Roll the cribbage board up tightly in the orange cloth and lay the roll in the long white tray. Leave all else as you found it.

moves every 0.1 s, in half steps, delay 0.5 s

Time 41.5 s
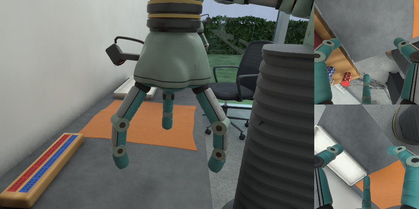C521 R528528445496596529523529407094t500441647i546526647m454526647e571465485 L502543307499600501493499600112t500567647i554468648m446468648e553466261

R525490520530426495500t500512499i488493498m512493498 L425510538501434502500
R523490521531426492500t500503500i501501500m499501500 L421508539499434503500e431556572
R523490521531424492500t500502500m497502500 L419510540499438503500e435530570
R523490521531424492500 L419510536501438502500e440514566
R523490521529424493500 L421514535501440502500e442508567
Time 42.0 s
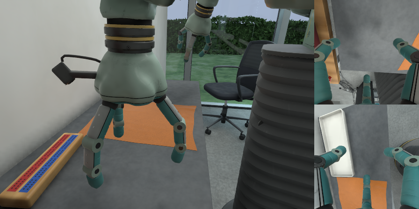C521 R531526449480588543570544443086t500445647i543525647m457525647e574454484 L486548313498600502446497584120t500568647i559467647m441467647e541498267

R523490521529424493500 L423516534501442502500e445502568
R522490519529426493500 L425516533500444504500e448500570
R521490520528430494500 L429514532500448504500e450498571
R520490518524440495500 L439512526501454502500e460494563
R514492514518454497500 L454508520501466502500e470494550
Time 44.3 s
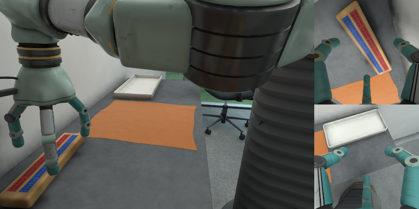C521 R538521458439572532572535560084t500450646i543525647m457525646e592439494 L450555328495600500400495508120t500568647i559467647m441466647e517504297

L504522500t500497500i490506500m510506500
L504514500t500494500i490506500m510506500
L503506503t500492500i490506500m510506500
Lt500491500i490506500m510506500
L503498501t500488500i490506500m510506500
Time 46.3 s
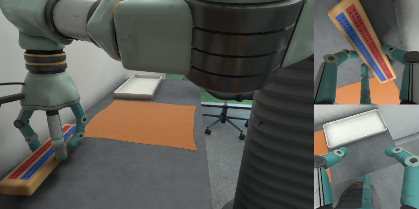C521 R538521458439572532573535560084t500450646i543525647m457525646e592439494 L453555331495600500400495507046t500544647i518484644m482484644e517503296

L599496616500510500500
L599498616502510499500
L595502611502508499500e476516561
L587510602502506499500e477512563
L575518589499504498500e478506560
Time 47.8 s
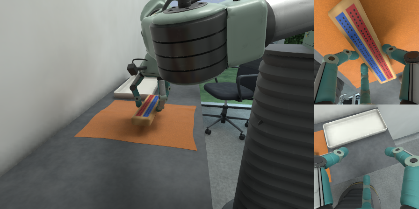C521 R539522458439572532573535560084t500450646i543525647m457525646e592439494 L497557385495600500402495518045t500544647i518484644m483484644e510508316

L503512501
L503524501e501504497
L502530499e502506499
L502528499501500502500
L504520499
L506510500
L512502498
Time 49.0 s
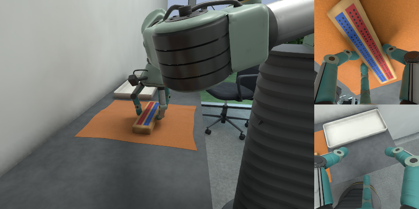C521 R539521458439572532572535559084t500450646i543525647m457525646e592439494 L497563385495600501402494518044t500545647i517484643m483484644e511510315

L538500494500498500500
L535498495
L528496495
L518494497
L510492498
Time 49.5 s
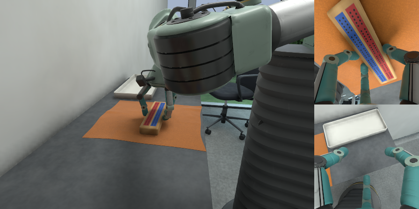C521 R539522458439572532573535559084t500450646i543525647m457525646e592439494 L503563384495600501402495517044t500545647i516484643m483484644e512511314

hold
L503494501500498500500
hold
hold
hold
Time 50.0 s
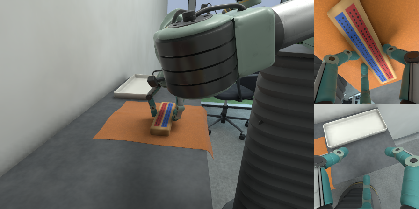C521 R539522458439572532573535560084t500450646i543525647m457525646e592439494 L509563383495600501402495517044t500545647i516484643m483484644e512512313

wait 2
Lt500491499i498505499m503505499
Lt500501500i499500500m501500500
Lt500501500i501499500m499499500
Lt500503500i503499500m497499500
L502494499t500503500i504499500m496499500
Lt500507499i514495501m486495501
Lt500511499i522492502m478492502
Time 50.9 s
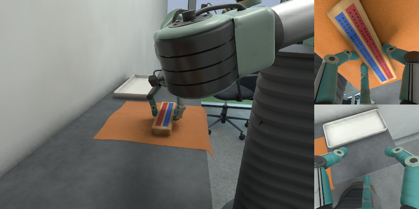C521 R539522458439572532573535560084t500450646i543525647m457525646e592439494 L509563383495600501401495516045t500545647i517484644m483484644e512512313

L503498501t500506500i521493503m479493502
Lt500501500i515495502m485495501
Lt500495500
L502496499t500494500
Li502500500m498500500
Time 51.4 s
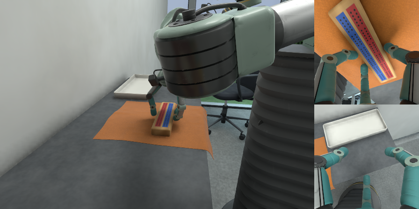C521 R539521458439572532572535560084t500450646i543525647m457525646e592439494 L509562383495600501401495516060t500551647i524481644m476481645e512511313

L500492500
L500488500
L501480502
L503470501
L505458507497508503500
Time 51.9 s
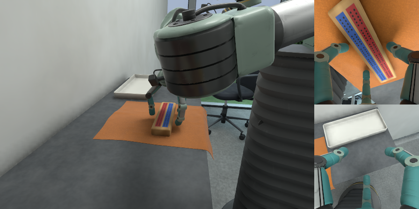C521 R539522458439572532573535560084t500450646i543525647m457525646e592439494 L509562383495600501401495516084t500552646i542474647m458474646e512511313

L508448516497518510500
L512440532495534519500
L516436547493550531500e470426561
L521434559489562539500e468406579
L523432564489570543500e474394583
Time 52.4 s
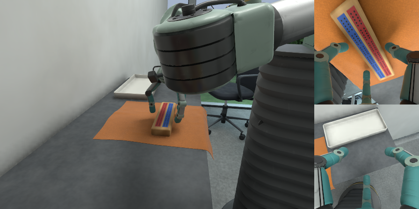C521 R539522458439572532573535560084t500450646i543525647m457525646e592439494 L508559383495600501401495516084t500550647i543475647m457475646e511509314

Re500506504 L525432565489572543500e484386586
L523432566489574543500e493388582
L523436564487574544500e502388578
R502496499 L523434564488574546500e511396573
L522436562489572545500
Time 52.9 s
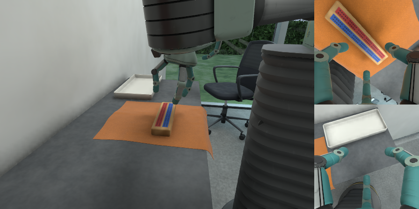C521 R539522458439572532573535559084t500450646i543525647m457525646e592439494 L510546392475597501415478548084t500550647i543475647m457475646e505492327

L521438559491570542500
L517446549490560536500
L514458537493544526500
L509474524496528517500
hold
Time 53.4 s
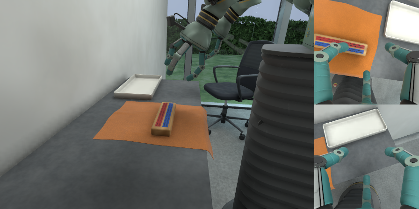C521 R539522458439572532573535559084t500450646i543525647m457525646e592440495 L514533406450585512459464584084t500550647i543475647m457475646e505471341

L503494503
hold
hold
B498502504
B491506517
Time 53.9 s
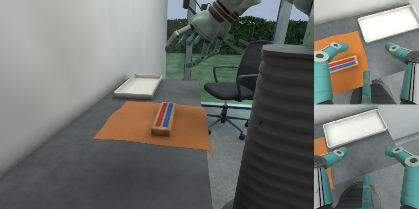C521 R539521458439572532572535559084t500450646i543525647m457525646e592440495 L517522417438572532507465594084t500550647i543475647m457475646e508459349

B481511534
B473516550
B467520560
B464522565
B465521564
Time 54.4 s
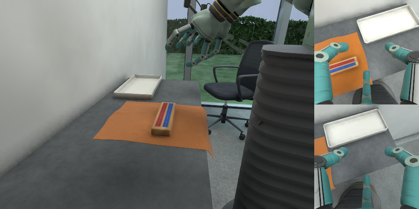C521 R538522456438573531571535561084t500450646i543525647m457525646e591440492 L517522414438572530506466594084t500550647i543475647m457475646e510458345

R500500504500500500500 B469518557
B476514544
B485509528
hold
hold
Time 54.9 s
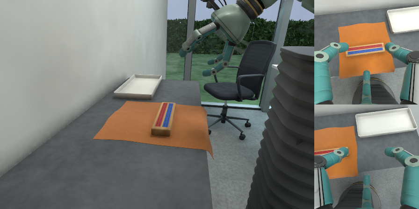C521 R536521416433572517556534575084t500450646i543525647m457525646e579440465 L525521371432572517486465593084t500550647i543475647m457475646e532458304

hold
hold
hold
hold
hold
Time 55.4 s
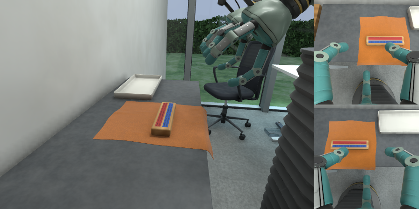C521 R538521401432572511549534580084t500450646i543525647m457525646e576440453 L531521355431572511478465591084t500550647i543475647m457475646e544459289

hold
hold
hold
hold
hold
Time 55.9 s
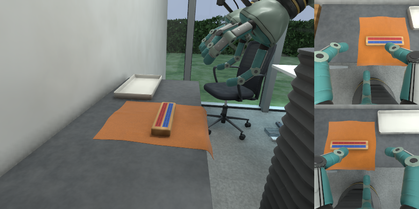C521 R538521401432572511549535580084t500450646i543525647m457525646e576440453 L531521356431572511478465591084t500550647i543475647m457475646e544458289

R502498499 L502498499
R502506499e499512503 L502506499e499512498
R502518499e499524503 L502518499e499524498
R502532499e499538503 L503532501e499538498
R502544499e499548503 L503544501e499550498
R502554499e496558501 L503554501e497558499
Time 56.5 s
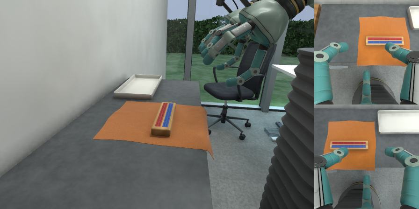C521 R538521402432572511549535580084t500450646i543525647m457525646e576440453 L530521356431572511478465591084t500550647i543475647m457475646e544458289

R503560501e494562500 L502558499e497562499
R503554501e496558501 L502554499e497558499
R502550499e498554501 L502550499e499554498
R502546499e499554503 L502548499e499554498
R502548499e499554503 L502548499e499554498
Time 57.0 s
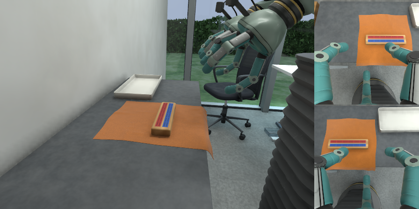C521 R538528402432572511549535580084t500450646i543525647m457525646e576448453 L530528356431572511478465591084t500550647i543475647m457475646e544466289

R502544499e501552504 L502544499e499552498
R502546499e501552502 L502546499e499552498
R502546499e501552502 L503546501e499552498
R503550501e499554503 L503550501e499556498
R503548501e499554503 L503548501e499556498
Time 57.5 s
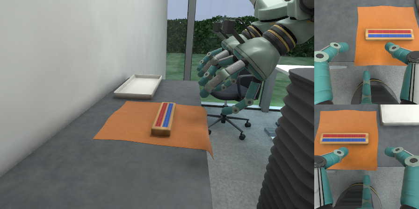C521 R538541402432572511549535580084t500450646i543525647m457525646e575460453 L530541356431572511478465591084t500550647i543475647m457475646e543478289

R502548499e499554503 L502548499e499554498
R502546499e499554503 L502546499e499552498
R502546499e499552503 L502546499e499552498
R502544499e501550502 L502544499e501550497
R502536499e506544504 L502536499e502546495
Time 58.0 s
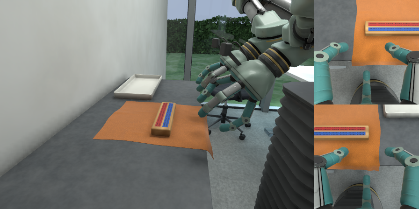C521 R538552402432572511549535580084t500450646i543525647m457525646e575471453 L530552356431572511478465591084t500550647i543475647m457475646e543490289

R502524499e507532506 L502522499e502534495
hold
hold
R503498501
hold
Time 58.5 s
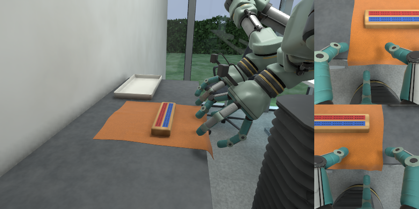C521 R538563402432572511549535580084t500450646i543525647m457525646e576481453 L530563356431572511478465591084t500550647i543475647m457475646e543500289

hold
hold
R500500500t500505500i496497500m504497500 L501502502t500495500i496503500m504503500
R498504501 L498504501
R492508501501500502500t500505500i496497500m504497500 L493508503501500502500t500495500m504503500
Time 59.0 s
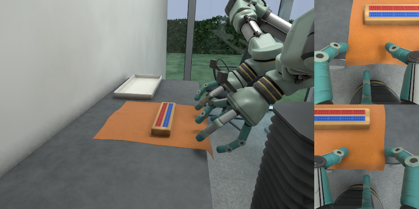C521 R538565402432572511549535580084t500450646i543525647m457525646e576483453 L530565356431572511478465591084t500550647i543475647m457475646e544502288

R488510502t500505500i496498500m504498500 L489510504t500495500i496502500m504502500
R486510501501500504500t500505500i496498500m504498500 L487510505501502502500t500495500i495502500m504502500
R488508502i496498500m504498500 L489508504501502502500t500495500i495502500m504502500e501502502
R492504501t500504500i496498500m504498500 L492504501t500495500i495502500m504502500e503492503
R496496501t500504500i496497500m504498500 L496496501t500495500i496503500m504502500e506482504
R500492500t500504500i496497500m504498500 L500492500t500495500i496503500m504502500e504490500
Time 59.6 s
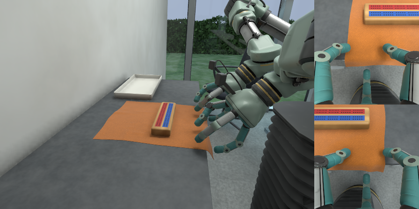C521 R536566402431572511549535580074t500455646i539522647m461522646e576484453 L529566356431571511478465591074t500545647i539478647m461478646e543503289

R504488500t500504500i496497500m504498500 L504488500t500495500i496503500m504502500
R506488500t500504500i495498500m504498500 L506490500t500495500i495503500m504502500
R508490499t500504500i495498500m504498500 L508490499t500495500i495503500m504502500
R508494499t500504500i495498500m504498500 L508492499t500495500i495503500m504502500
R508496499t500504500i496497500m504498500 L508494499t500495500i495503500m504502500
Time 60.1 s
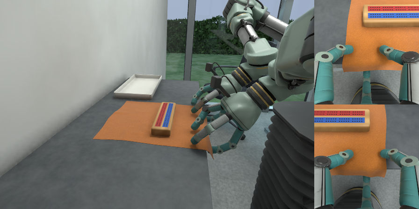C521 R534567402431571512549535580061t500462646i534519647m466520647e575485453 L527567357430571511479465591060t500537647i533481647m466481646e544501289

R507496497t500504500i496497500m504497500 L508496499t500495500i495503500m504502500
R507498497t500504500i496497500m504497500 L508498499t500495500i495503500m504502500
R508498499t500504500i495498500m504497500 Lt500495500i495503500m504502500
R508498499t500504500i495498500m504498500 L506500500t500495500i495503500m504502500
R508498499t500504500i495498500m504498500 L508500499t500495500i495503500m504502500
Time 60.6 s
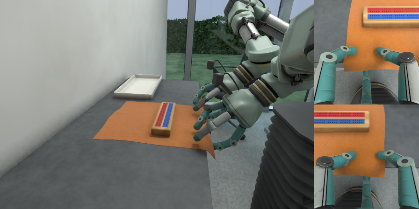C521 R535566402431571511549535580050t500467646i528516647m471517646e576484453 L528565357430571512479464591047t500530647i527485647m471483646e544500289

Rt500504500i496497500m504498500 Lt500495500i495503500m504502500
R506498500t500504500i496497500m504498500 L507498497t500495500i495503500m504503500
R508498499t500504500i496497500m504498500 L507498497t500495500i495503500m504503500
Rt500504500i495497500m504498500 L508498499t500495500i495503500m504503500
R507498497t500504500i495497500m504498500 L506498500t500495500i495503500m504502500
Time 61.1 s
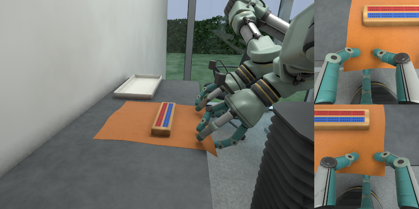C521 R537565402431571511549535580035t500474646i521513647m477513646e576484453 L529566357430571512479465591031t500522647i519489647m477486646e544500290

R506500498t500504500i495497500m504498500 L506498500t500495500i495503499m504502500
R508500499t500504501i495497500m504497500 L506498500t500495500i495503499m504502500
R506498500t500504501i495497500m504497500 L508498499t500495500i495503500m504502500
R506496500t500504500i495497500m504497500 L506496500t500495500i496502500m504502500
R504492499t500506500i495497500m505498500 L504492499t500495500i496502500m504503500
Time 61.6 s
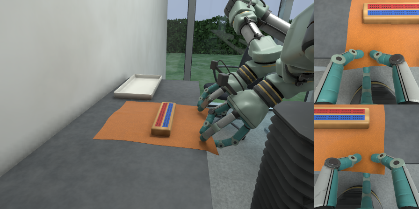C521 R538566402431571511549535580022t500480646i515509647m482510647e576484452 L530566356430571512479465591017t500514647i512493647m482490646e544500290

R502490499t500506500i495497500m505498500 L502490499t500495500i494503499m504503500
R500486500t500505500i495497500m505498500 L500488500t500494499m504503500
R500486500t500506500i494497500m505497500 L498486501t500493499i494504499m505503500
R500488500t500506500i494497499m505497500 L500488500m505503500
R500492500t500506499m506497499 L500490500i494504498m506504499
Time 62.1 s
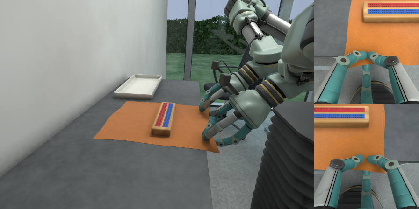C521 R539565402431571512549535580009t500486647i508505647m488507647e576483452 L531565356430571512479465591004t500508647i507496647m488493647e544499290

Rt500507499m508496498 Lm504503498
Rt500507496i489494494m510495494 Lt500485492i483511489m515509491
Rt500516491i478488485m521488486 Lt500477485i473516478m525515481
Rt500525484i468482474m531482475 Lt500471480i467520470m532518473
Rt500527482i466481470m533481472
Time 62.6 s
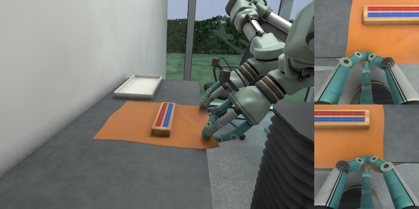C521 R538563401431571511549535580000t500493648i505503649m491505649e577482453 L531563356430571512479465591000t500506649i506496649m490494649e545498290

Ri467481470 Lm531518474
hold
L502498499
R501496497m532481473
L501500497
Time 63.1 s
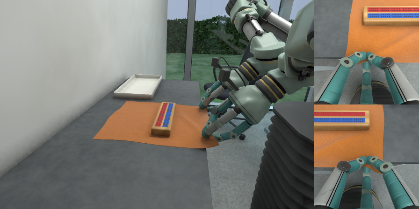C521 R538563401431571511549535580000t500494648i504503649m492505648e577482453 L531563356430571512479465591000t500505648i505496649m491495648e545498289

hold
L502498499
hold
hold
hold
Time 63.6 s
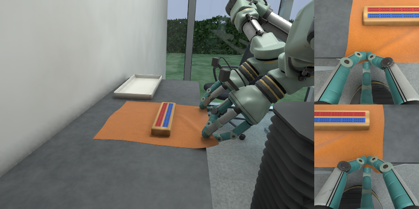C521 R538563401431571512549535580000t500494648i504502649m493505648e577482452 L531563356430571512479464591000t500505648i505496649m491495648e545498289

hold
hold
L502498499
hold
hold
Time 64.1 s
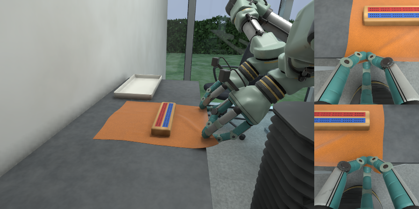C521 R538563401431571512549535580000t500494648i504503649m493506648e577482452 L531563356430571512479465591000t500505648i505496649m491495648e545498289

hold
hold
hold
hold
hold
